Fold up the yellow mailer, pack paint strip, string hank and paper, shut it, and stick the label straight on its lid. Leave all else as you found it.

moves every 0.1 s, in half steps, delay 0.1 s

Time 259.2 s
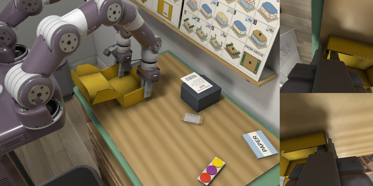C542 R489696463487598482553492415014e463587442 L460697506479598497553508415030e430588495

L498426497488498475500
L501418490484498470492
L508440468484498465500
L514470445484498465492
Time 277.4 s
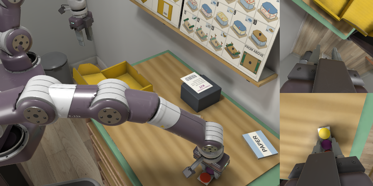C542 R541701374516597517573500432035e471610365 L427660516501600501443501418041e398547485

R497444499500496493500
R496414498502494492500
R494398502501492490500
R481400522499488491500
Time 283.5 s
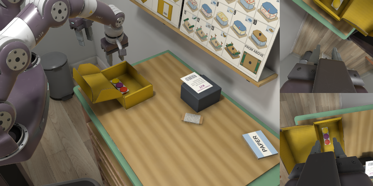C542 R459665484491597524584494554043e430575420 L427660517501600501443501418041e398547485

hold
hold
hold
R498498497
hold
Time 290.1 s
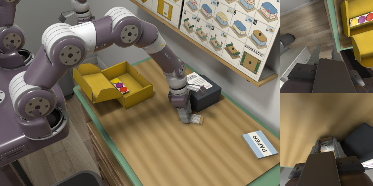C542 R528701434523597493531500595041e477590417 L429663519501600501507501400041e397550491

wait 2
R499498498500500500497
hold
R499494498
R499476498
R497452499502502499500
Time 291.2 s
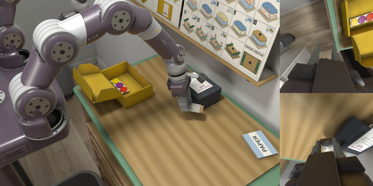C542 R527684436524597492535499594040e472580415 L429663519501600501507501400041e397550491

R431472558501526502500
R422492564503526501500
R421500565503528501500
R421500565503528501500
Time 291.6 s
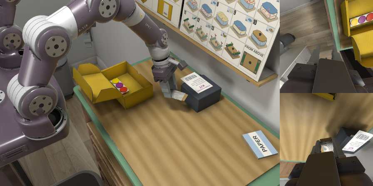C542 R512679448522597489552497585040e463574421 L429663519501600501507501400041e398550491

R421502565503528501500
R419502566503528501500
R420500568503526501500
R422500567504526502500
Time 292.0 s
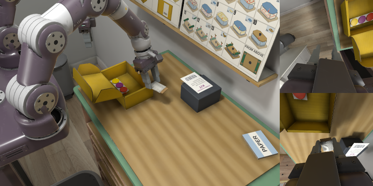C542 R493679465520597486570496571040e452575432 L429663519501600501507501400041e397550491

R422502564504526502500
R427502561503524501500
R440502547503520501500
R457500533503514501500
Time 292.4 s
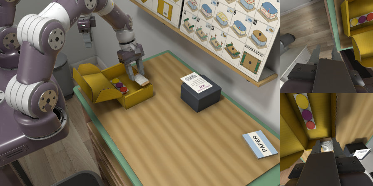C542 R479680476518597485581495559040e446577438 L429663519501600501507501400041e398550491

R478500517501508502500
R493498504
hold
hold
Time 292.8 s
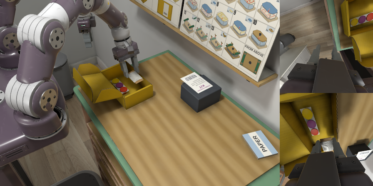C542 R475680480517597484584495555040e444578441 L429663519501600501507501400041e398550491

hold
hold
hold
R499498496
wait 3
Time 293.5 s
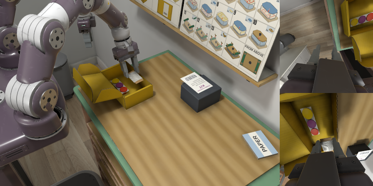C542 R475680479516597484583495555040e444578441 L429663519501600501507501400041e397550491

R498520497
R498540497498500501500
R498556497495500503500
R498562497495500503500
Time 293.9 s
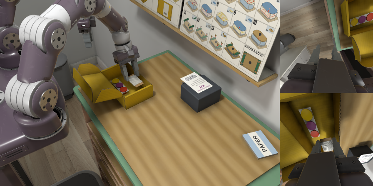C542 R475688479515597482584497555040e445584444 L429663519501600501507501400041e397550491

R498556497497500502500
R498542497498500501500
R498530497
R498526497500500500510
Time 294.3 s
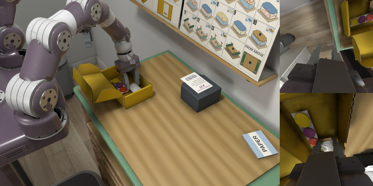C542 R475696479514597480584499555040e446590447 L429663519501600501507501400041e397550491

R498526497
hold
hold
hold
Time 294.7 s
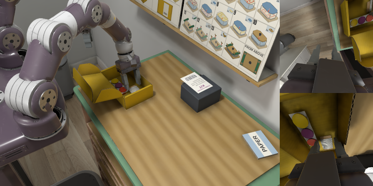C542 R475697480513597479583501555049e447592447 L429663519501600501507501400041e398550491

R498522494502502496500
R498518494
R498494494
R498466494
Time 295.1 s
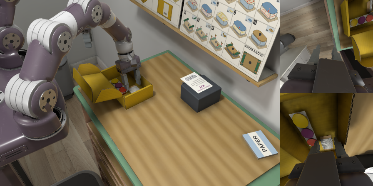C542 R475697479512597479584501555049e447592447 L429663519501600501507501400041e398550491

R498428497
R498404497504500495500
R501406494509504489500
R511418491517506482496
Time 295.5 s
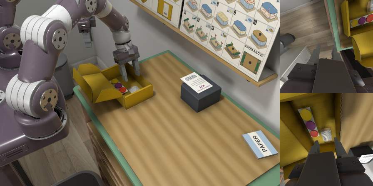C542 R475682479515597482584497554050e445582443 L429663519501600501507501400041e397550491

R542448472517506482500
R574476453512504485493
R592492443508504487500
R596498438508504487496
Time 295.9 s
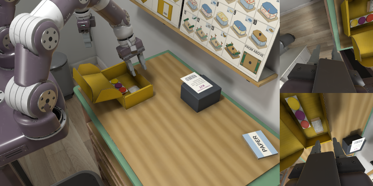C542 R486672473527596492585481550042e444571433 L429663519501600501507501400041e398550491

R596498436508504487500
R598498437507504488495
R598498437507504488500
R598500437508502487496
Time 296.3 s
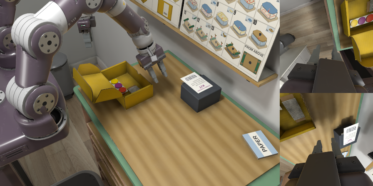C542 R507672460534594497584471546033e453570425 L429663519501600501507501400041e397550491

R599498439508502487500
R599498439508504487496
R598498437508504487500
R598498437508504487496
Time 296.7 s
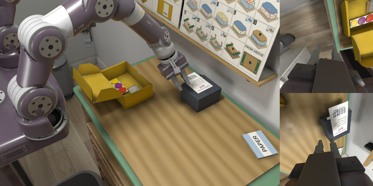C542 R528673447541591502582462542025e462572417 L429663519501600501507501400041e397550491

R599496439508504487500
R598498437508502487495
R599498439508502487500
R599496439508504487496
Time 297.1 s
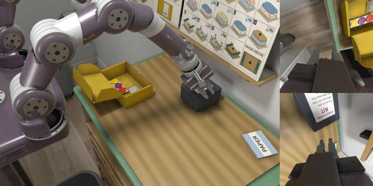C542 R550673434548587507580453538016e472576409 L429663519501600501507501400041e397550491

R598496437508504487500
R598496437508504487497
R599496439508504487500
R596498438508502487500
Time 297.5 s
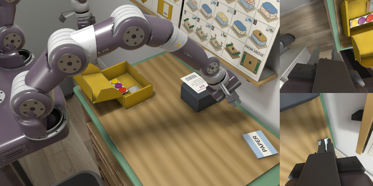C542 R571673422555583511577444532009e483583402 L429663519501600501507501400041e397550491

R596498438507502486500
R596500438509504484491
R591516442512504485500
R580536451511504483500
